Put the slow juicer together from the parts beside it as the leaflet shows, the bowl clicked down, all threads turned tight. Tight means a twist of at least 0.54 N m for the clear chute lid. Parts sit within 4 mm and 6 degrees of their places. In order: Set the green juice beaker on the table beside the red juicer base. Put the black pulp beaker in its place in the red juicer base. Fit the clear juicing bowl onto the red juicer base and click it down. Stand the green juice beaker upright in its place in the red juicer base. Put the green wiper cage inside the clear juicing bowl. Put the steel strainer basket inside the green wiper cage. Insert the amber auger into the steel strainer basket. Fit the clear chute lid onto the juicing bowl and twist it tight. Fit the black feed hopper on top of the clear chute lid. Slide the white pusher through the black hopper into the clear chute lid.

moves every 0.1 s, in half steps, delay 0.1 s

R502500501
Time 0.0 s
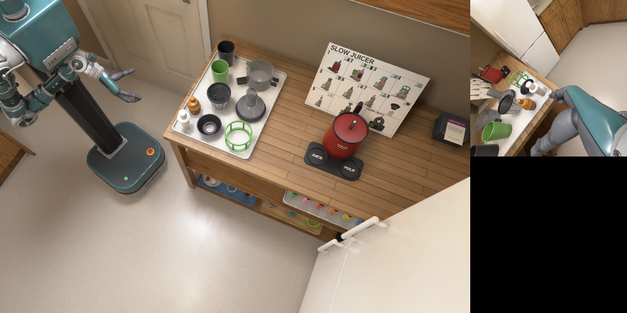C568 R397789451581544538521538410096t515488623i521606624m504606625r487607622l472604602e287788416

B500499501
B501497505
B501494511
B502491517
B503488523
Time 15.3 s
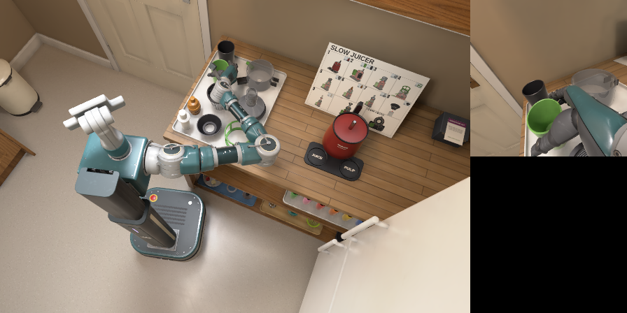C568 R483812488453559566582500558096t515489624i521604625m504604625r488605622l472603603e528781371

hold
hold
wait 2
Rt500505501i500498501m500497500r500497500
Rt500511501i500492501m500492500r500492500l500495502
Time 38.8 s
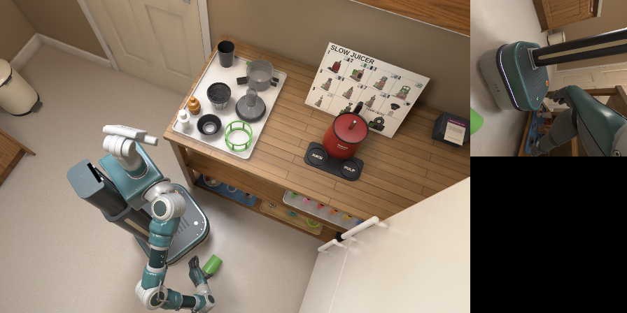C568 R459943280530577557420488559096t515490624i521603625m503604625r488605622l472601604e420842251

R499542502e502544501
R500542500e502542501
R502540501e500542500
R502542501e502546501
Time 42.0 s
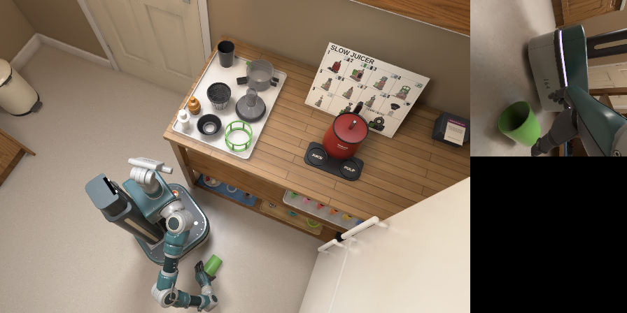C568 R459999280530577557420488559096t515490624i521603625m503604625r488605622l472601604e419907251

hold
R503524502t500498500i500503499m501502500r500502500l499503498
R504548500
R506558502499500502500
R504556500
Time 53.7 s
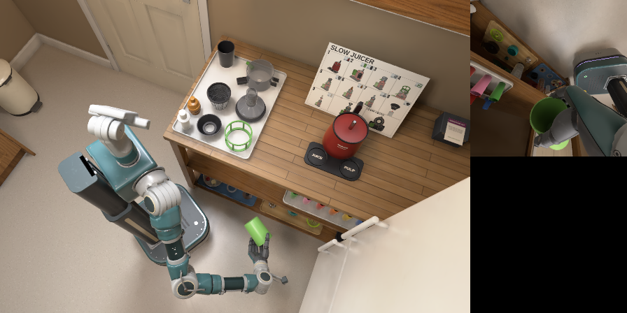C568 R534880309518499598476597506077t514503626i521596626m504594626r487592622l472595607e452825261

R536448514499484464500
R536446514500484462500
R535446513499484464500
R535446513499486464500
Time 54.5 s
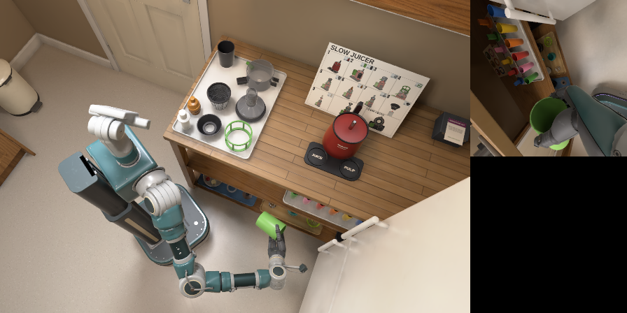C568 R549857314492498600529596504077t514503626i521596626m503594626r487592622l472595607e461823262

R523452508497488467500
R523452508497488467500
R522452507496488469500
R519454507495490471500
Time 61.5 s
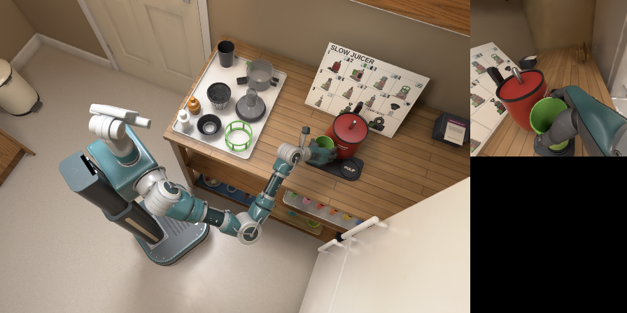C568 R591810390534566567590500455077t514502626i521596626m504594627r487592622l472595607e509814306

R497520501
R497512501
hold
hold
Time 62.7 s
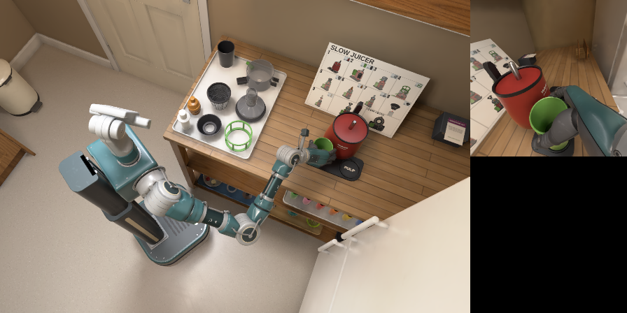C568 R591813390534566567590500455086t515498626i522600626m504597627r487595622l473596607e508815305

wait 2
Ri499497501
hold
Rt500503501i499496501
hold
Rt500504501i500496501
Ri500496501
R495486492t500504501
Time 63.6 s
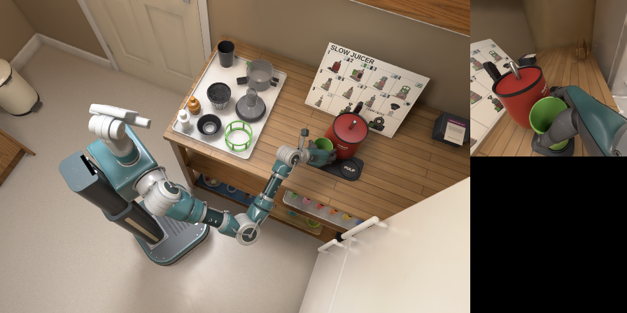C568 R591813390534566567590500455089t514496625i522601626m504599627r487597623l473597606e508815305

R488460481e507480481
R484440473t500505501
R482436469
R485452476
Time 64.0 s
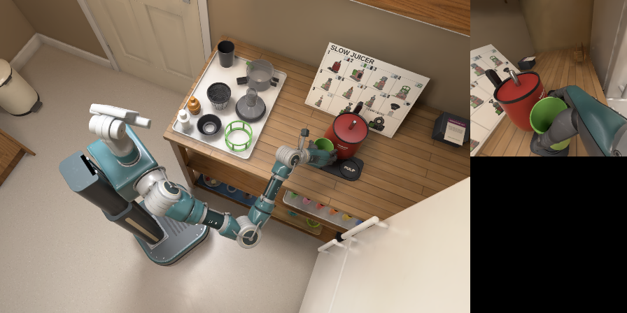C568 R589805386534566567589500455088t514497626i521601626m504599627r487597622l473598606e509812302

R491470487i500495501
R496488495
Ri500494501
Rt501504500i499494501
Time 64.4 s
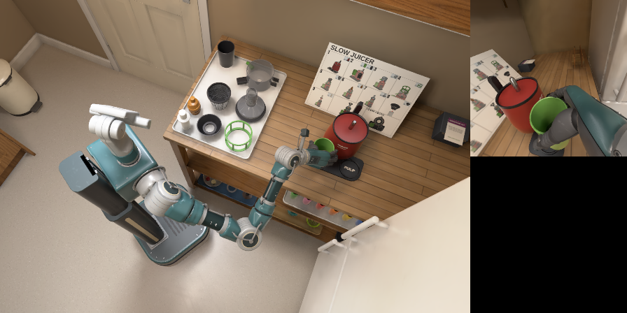C568 R588800383534566567589500455086t514498626i521599626m504599627r487597622l473598606e510810300

Ri499493502
Ri500493502
Ri500493501
R497496501t501505501i500493501
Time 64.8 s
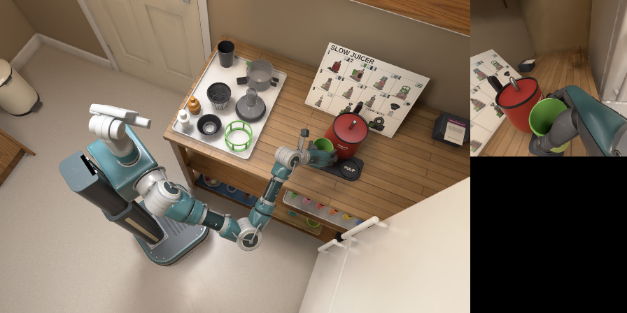C568 R588800383534566567589500455084t514497625i521595627m504599627r487597622l473598606e510810300

R497490501t502507502e500492500
R497480501e500482500
R496468500t501507501e500468500
R496456500t501507501i500494501e500458500
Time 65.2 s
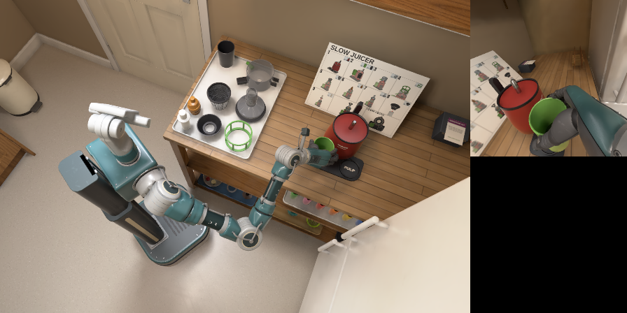C568 R588796383534566567590500455085t515497625i521595627m504599627r487597622l473598606e510806300

R497444501t500506501i500493501e502450501
R497440501e503448502
R497446501i500493501e502452501
R497452501t500505500e500456500
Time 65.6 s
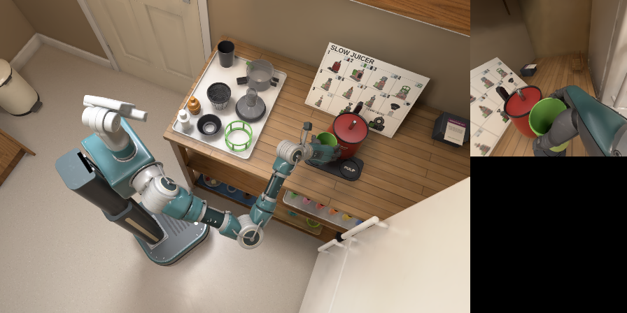C568 R588785383534566567590500455084t515497625i521594627m504599627r487597622l473598606e510796300

R497456501i500493501e500456500
R497456501e500456500
R496454500t500504501i499493501e500456500
R496454500i499494501e500456500
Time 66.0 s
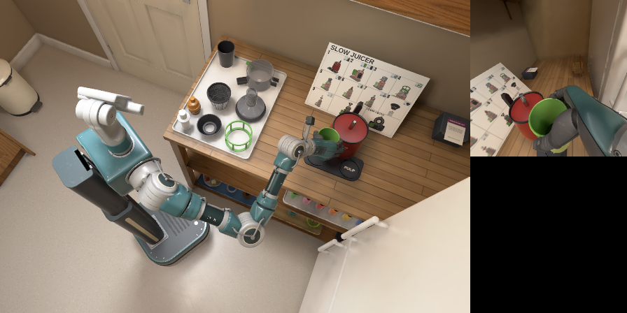C568 R588777383534566567589500455082t514498625i521592627m504599627r487597622l473598606e511789300

R497454501e500456500
R497454501e500456500
R497454501e500456500
R496454500e500456500
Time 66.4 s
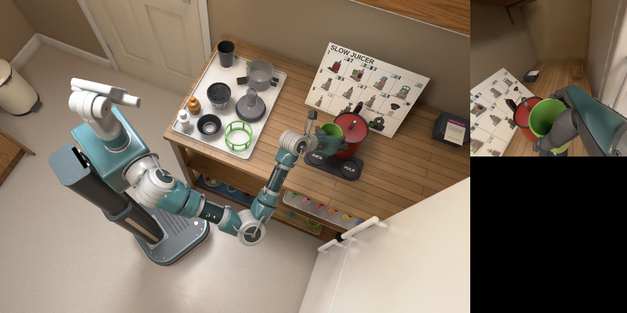C568 R588767383534566567589500455084t514496625i521592627m504599627r487597622l473598606e511778300

R496458500t501506501e498458499
R497464501i500495501e498460496
R497476501e498470496
Rt501505501e498486499
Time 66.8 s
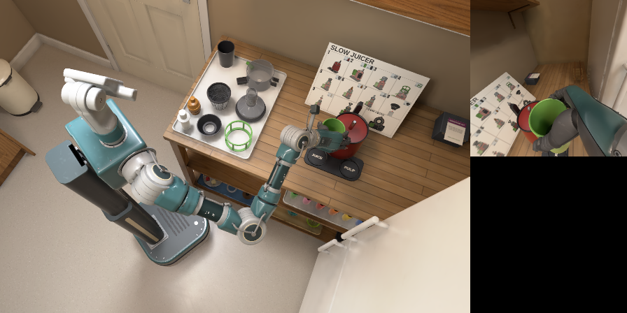C568 R588760383534566567589500455084t514497625i521593627m504599627r487597622l473598606e510770300

hold
Ri500495501
hold
hold
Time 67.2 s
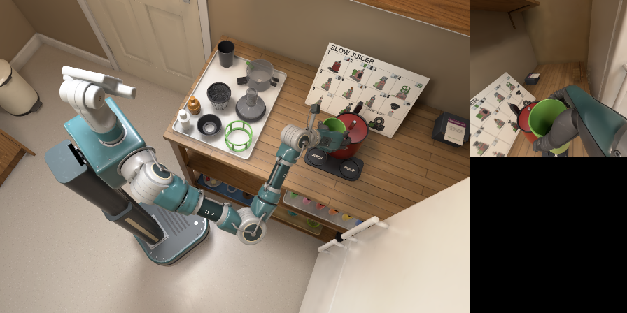C568 R588760383534566567589500455085t515496625i521594627m504599627r487597622l473598606e510770300

Ri500495501
Ri501496500
hold
Ri500497500
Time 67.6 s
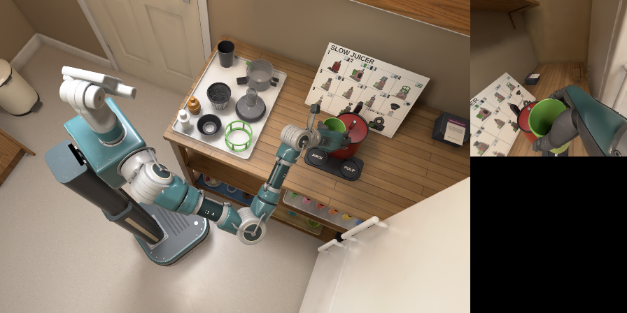C568 R588760383534566567589500455084t515497625i522594627m504599627r487597622l473598606e510770300

B500500501
B501499503
Ri500497501 B501497505
Ri500496501 B502496507
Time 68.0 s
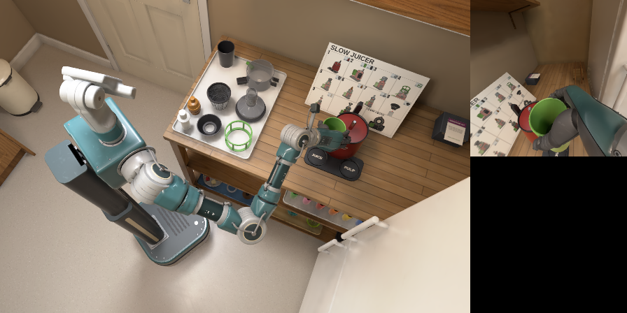C568 R588760384533566567590500456084t515498625i522594627m504599627r487597622l473598606e510770300

R497498501 B502494509
Ri499494501 B503493511
B503492513
B504492515
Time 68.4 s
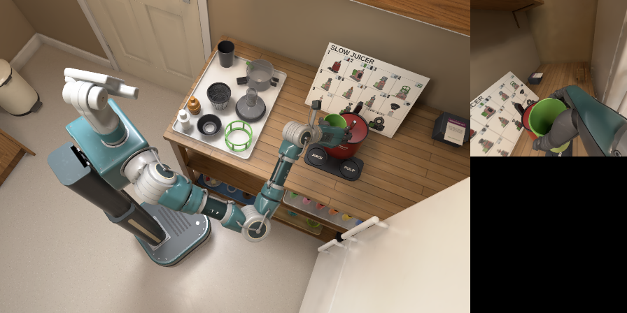C568 R589760388531566568591500458084t515498625i521594627m504599627r487597622l473598606e513770302

B504492516
B504491517
B504491518
B504490518
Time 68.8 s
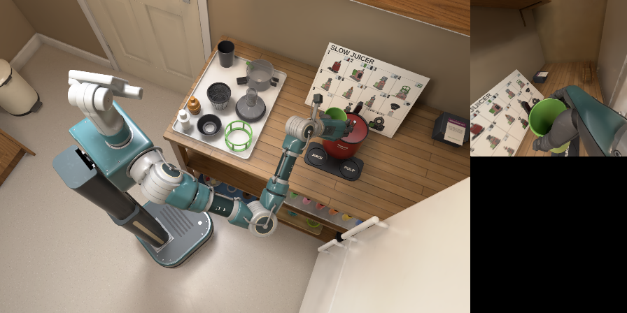C568 R590760396528566570593500463084t515497625i521594627m504599627r487597622l473598606e520770306

B505490518
B505490517
B504491517
B504491516
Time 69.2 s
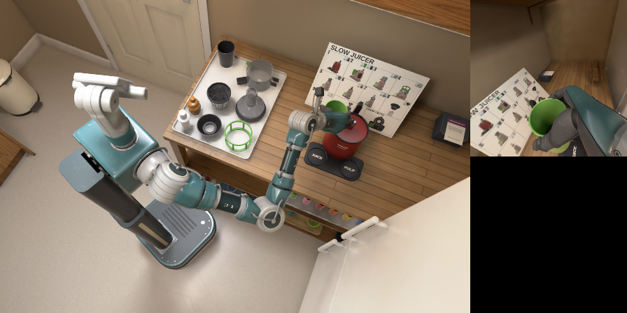C568 R592760403524566571595500468084t515497625i521594627m504599627r487597622l473598606e526770310

Ri500496501 B503492515
B503493513
B503494511
B503495510
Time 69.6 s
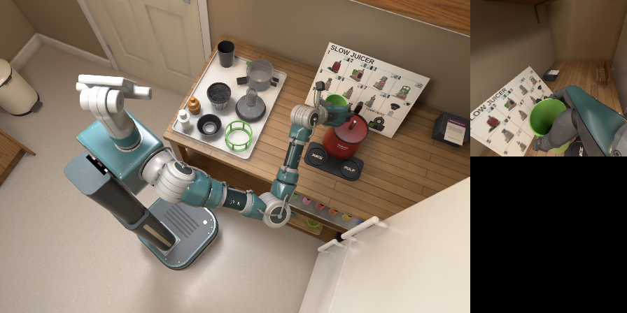C568 R592760409521566572596500472085t515497625i521595627m504599627r487597622l473598606e530770314

Rt500505501 B502496508
Ri500496501 B501497505
Ri500496500 B500498502
B500499501
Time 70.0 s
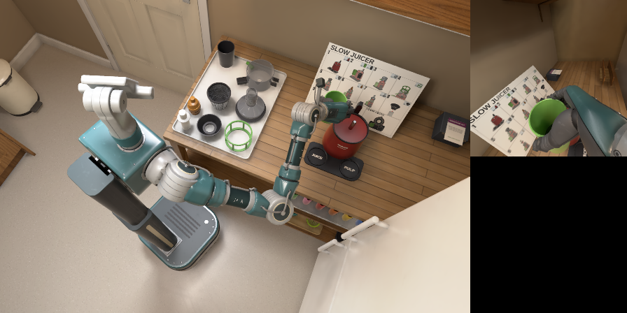C568 R592760412520566572596500473086t514497625i521597627m504599627r487597622l473598606e532770315

Ri500496500 B500499502
Ri500498500 B501498505
Ri501499500 B502496507
Ri501500500 B503495509
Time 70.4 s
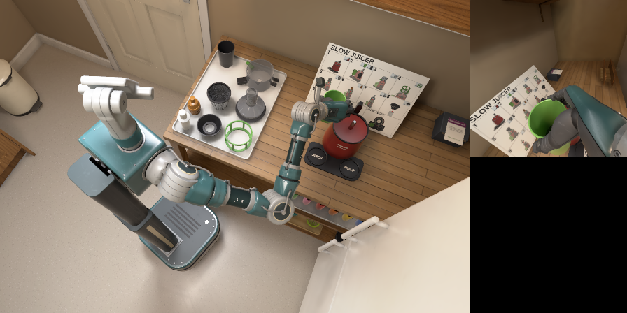C568 R592760413520566572597500474088t514494624i521596627m504599627r487597622l473598606e533770315

Ri500501499 B503494511
Ri500501499 B503493513
Ri500502499 B503492514
B504491515
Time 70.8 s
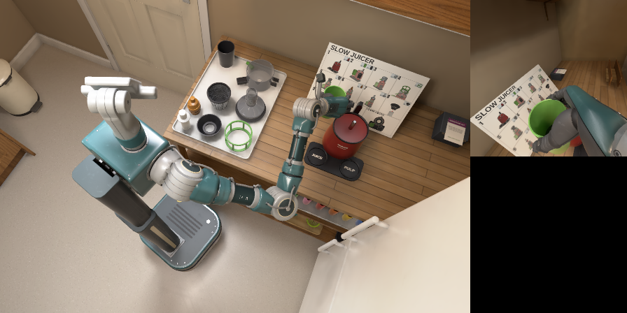C568 R593760418517566573598500478088t514495624i522597627m504599627r487597622l473598606e537770319

Ri500502499 B504491517
Rt501506501i500502499 B504490518
Ri500503499 B504490518
B505490518
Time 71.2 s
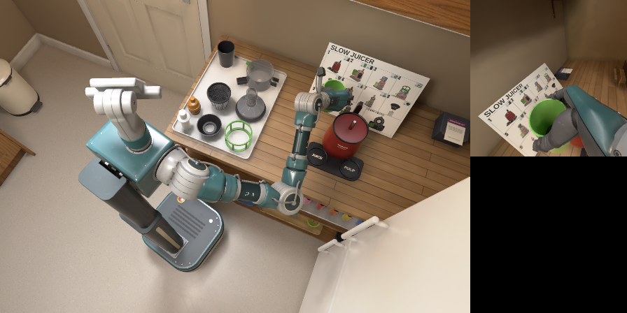C568 R593760426513566574599500483087t514497625i522599626m504599627r487597622l473598606e542770324

Ri499502499 B505491517
B504491517
B504491516
B504492516
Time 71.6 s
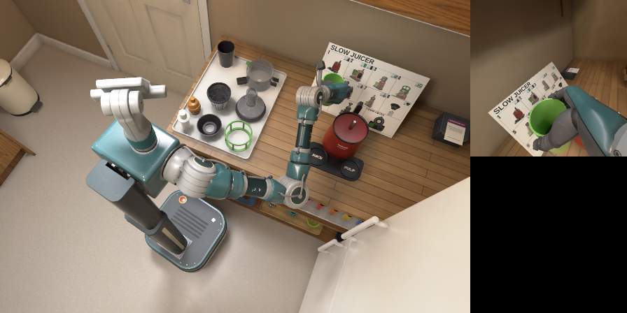C568 R592760433509566574599500488087t514498625i521600626m504599627r487597622l473598606e547770329

Ri501502500 B503492514
B503493512
B502494510
Rt500497500m500503500r500504500l499502499 B502496508
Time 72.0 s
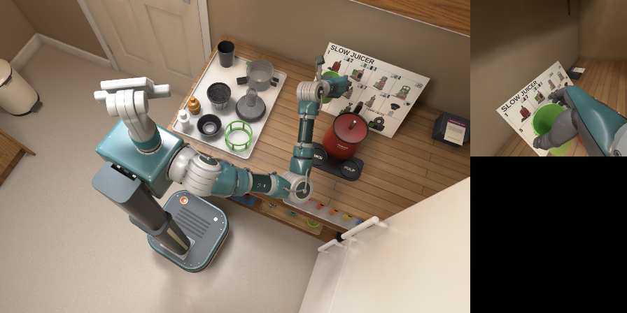C568 R592760439507566575600500491084t515501625i522602626m504599627r487597622l473598606e550770333

Rt500492499i500501500m500504499r500507500l499505498 B501497506
Rt500491499m500504499r500506499l499506497
Rt500493499i499501500m500503499 B501498503
Rt500496499i499501500 B503493512
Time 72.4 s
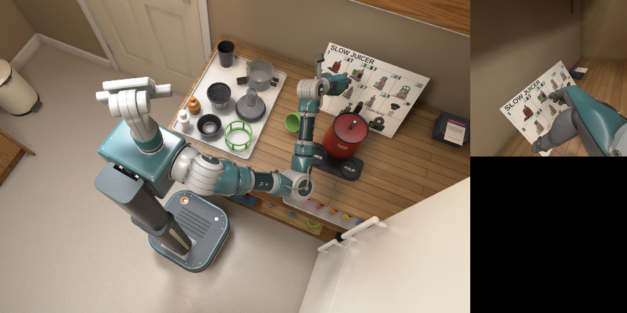C568 R592760440506566575600500493096t515492624i521603625m504603626r487604622l472603603e551770334

Rm500501499r500501500 B506487525
Rt500499500 B508484530
Rl500499500 B506488522
hold
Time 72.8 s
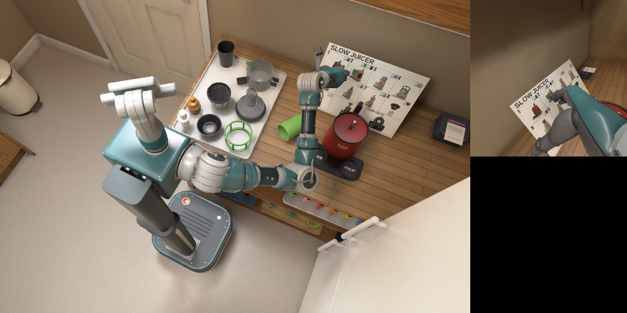C568 R591760451500566575600500499096t515490624i521602625m504604625r487605622l472603603e557770342

hold
Rl501499501
hold
Rl500499501
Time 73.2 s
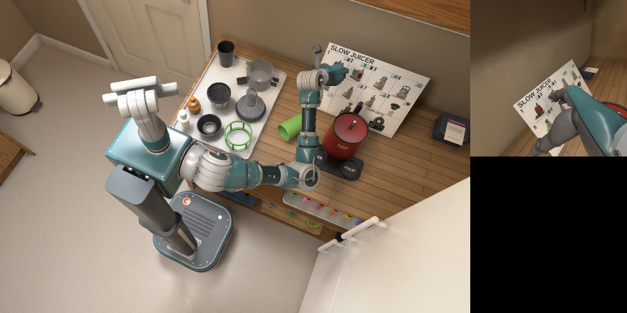C568 R590759451501566575600499499096t515490624i521602625m504604625r487605622l472602603e557770342

Rl500501500
hold
hold
R466508531500496500500
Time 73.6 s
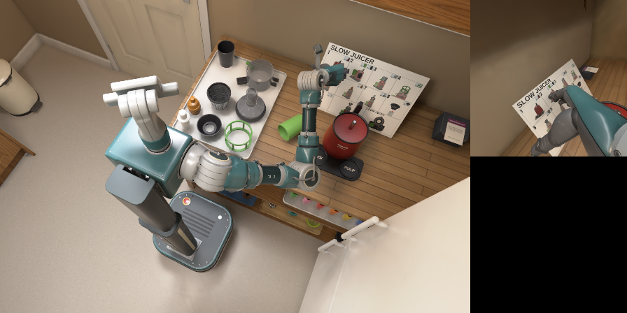C568 R590760451501566575600500499096t515490624i521602625m504604625r487605622l473601604e557770342

R438520565503490499500
R417526585503486499500
R417524582503484499500
R417524575504482500500e472516551
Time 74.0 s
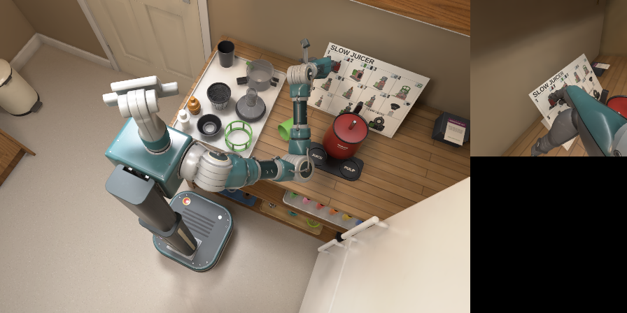C568 R576764466494565576600500509096t515490624i521602625m504604625r487605622l473601604e552774354

R419528572504482500500e474514545
R417532568504482500500
R415538567504482500500
R412540565504482500500
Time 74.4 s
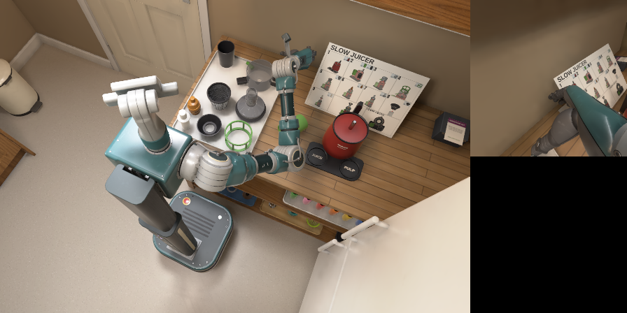C568 R561770479485563576598500520096t515490624i521602625m504604625r487605622l473601604e547777361

R412542560503482502500
R411542557503482502500e466514535
R411544555504482500500
R409544554504482500500
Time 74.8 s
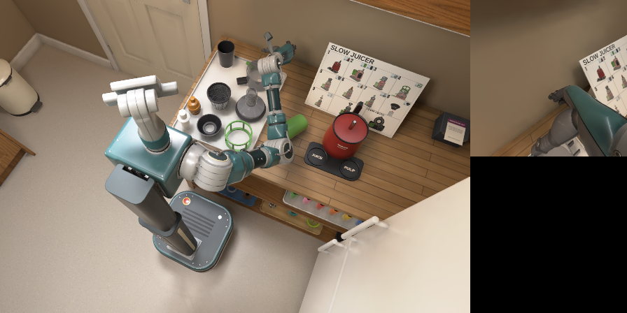C568 R540780494473561575594500534096t515490624i521602625m504604625r487605622l473601604e537782371

R406544551503480502500
R403542548503480502500
R404544543503482502500e459508531
R403544540502484501500e459506531
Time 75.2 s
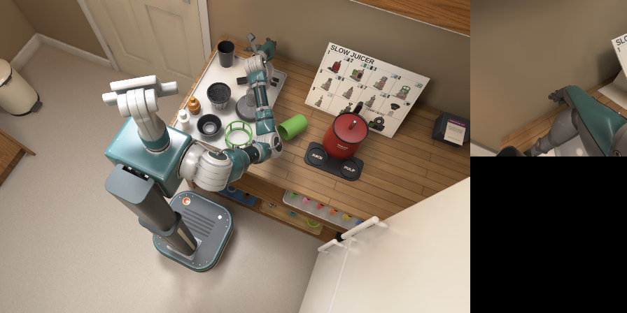C568 R520790504462559571588500547096t515490624i521602625m504604625r487605622l473601604e528785378

R403542538503484499500e455508530
R402542535502484501500e450510530
R411538529503488502500e451508525
R439524518502494501500
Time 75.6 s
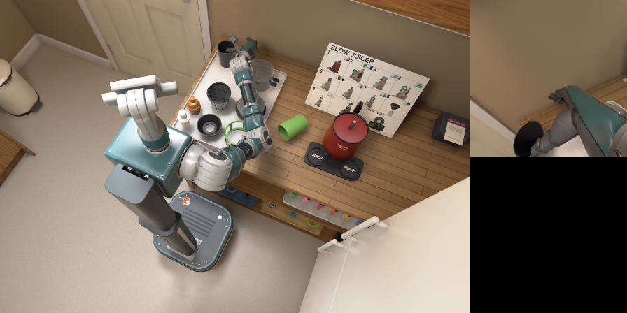C568 R501798512454557568583500556096t515490624i521602625m504604625r487605622l473601604e518787384

R470510507
hold
hold
hold
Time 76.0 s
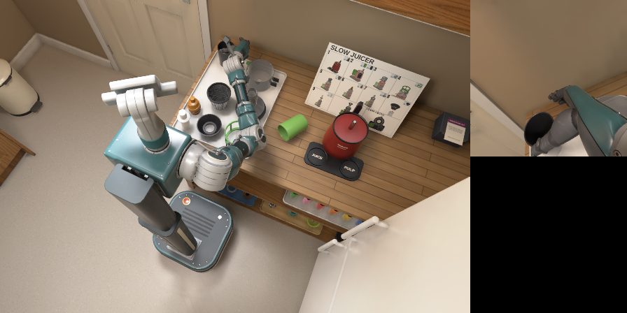C568 R497800513454557568582500557096t515490624i521602625m504604625r487605622l473601604e516787385

hold
R482520503
R468540506
R463552514500498500500
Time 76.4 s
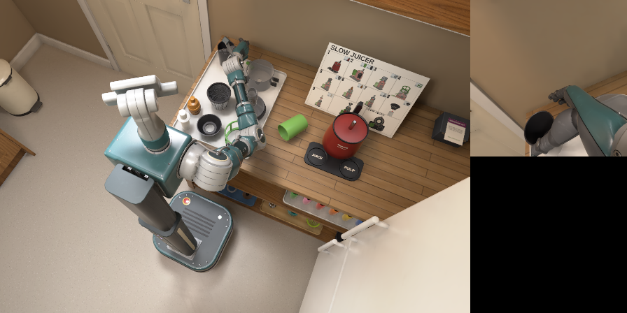C568 R496802513454557567582500557096t515490624i521602625m504604625r487605622l473601604e515787385

R470548521
R479544522
R484534518
R489518510
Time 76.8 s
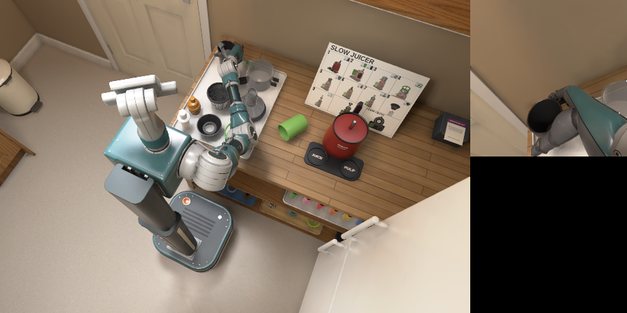C568 R490812517453557567582500557096t515490624i521602625m504604625r487605622l473601604e507788388

hold
hold
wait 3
R501500498
hold
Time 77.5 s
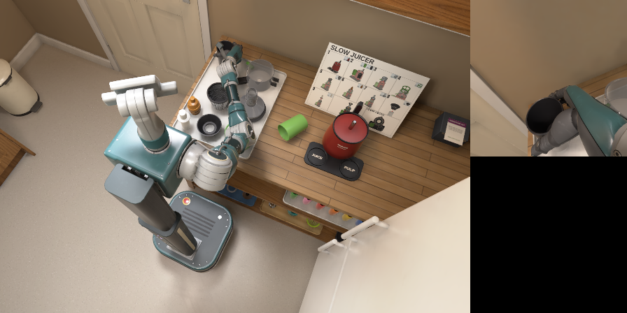C568 R490814518453557567582500557096t515490624i521602625m504604625r487605622l473601604e505788389

hold
hold
Rt500505501i500499500m500497500r500498500l500497502
Rt500511501i500494500m500491500r500492500l500493504
Rt500513500i500491499m500488500r500489500l500490504
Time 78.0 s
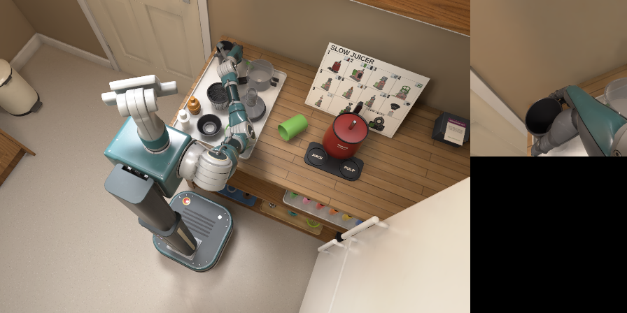C568 R490814518453557567582500557093t515493624i521600626m504602625r487603622l473600605e505788389

Rt500511500i500493499m500488500r500489500l500490504
Rt500504500i500492499m500490500r500489500l500496501
Ri500499500m501500500r500495500
Rt501515500i500495501m500499500r500497500
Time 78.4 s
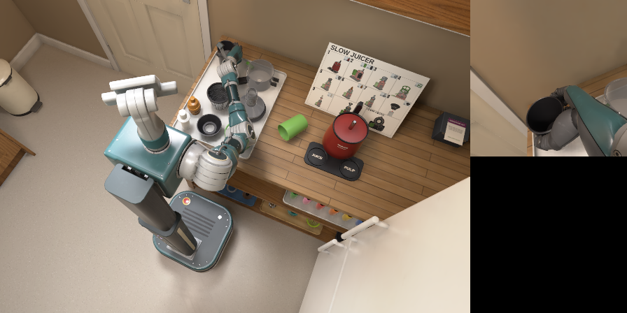C568 R490814518453557567582500557075t515500624i521591625m504590625r487589622l473587610e505788389

Rt501529499i500490501m500497500
Rt501535496i500484500m500492499r500496500
Rt501532496i500482500
Rm500490499r501495500
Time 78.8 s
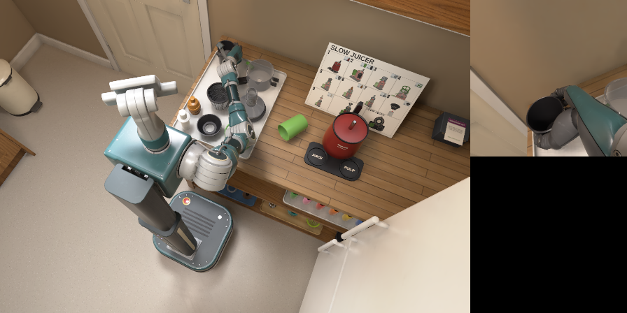C568 R490814518453557567582500557072t516505625i521592625m504592625r487590622l474586610e505788389

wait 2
R497462498t500531496e513490506
R498428496e522486507
R504412493501502498500e527484506
R512422484e529488499
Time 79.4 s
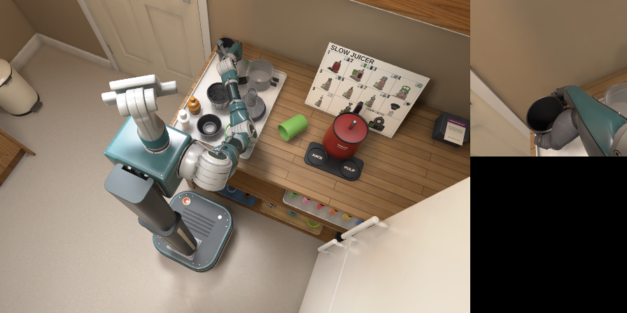C568 R490807518453557567582500557072t515505624i521592625m504592625r487590622l474586610e508787389

R530432464500504500500e538498481
R548442443500508500500e547508463
R562456425500512500500e552516448
R569464418500514500500e552518441
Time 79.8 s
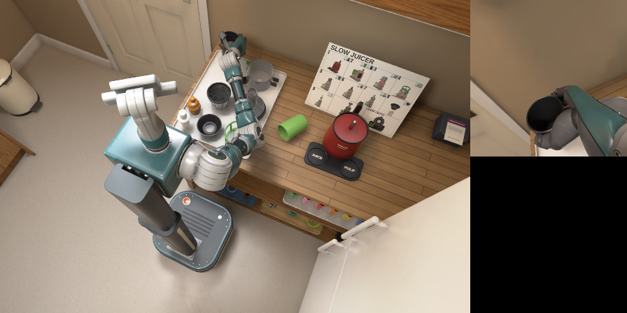C568 R498791509457557570585500553072t515505624i521592625m504592625r487590622l474586610e518788382

R573472416500516500500e549520438
R574476414500520500500e544518435
R574482414500520500500e540516433
R574482414500520500500e538512432
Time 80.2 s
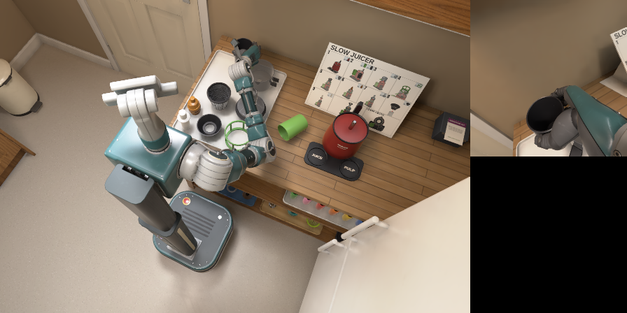C568 R512786494464557574590500543072t515505624i521592625m504592625r487590622l474586610e525791372

R575484412500522500500e536510433
R575482412500522500500e534504432
R575482412500522500500e534500432
R574482414500522500500e534496432
